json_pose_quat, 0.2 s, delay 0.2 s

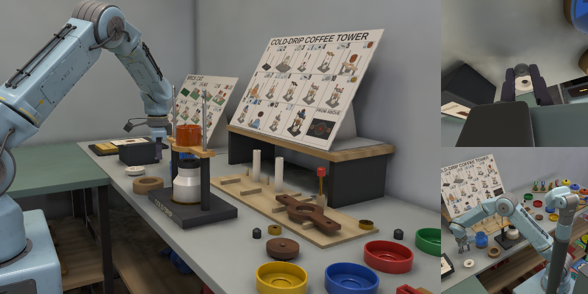R 537 313 861, 0 0 -100, -30 -95 0, 23. Camera 115 -840 1146, 48 85 -21, 87 -49 0
{"arm": {"position": [0.537, 0.313, 0.861], "rotation": [0.000, -0.989, 0.150, -0.001], "gripper": 0.023}}

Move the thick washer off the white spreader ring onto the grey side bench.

{"arm": {"position": [0.537, 0.311, 0.822], "gripper": 0.017}}
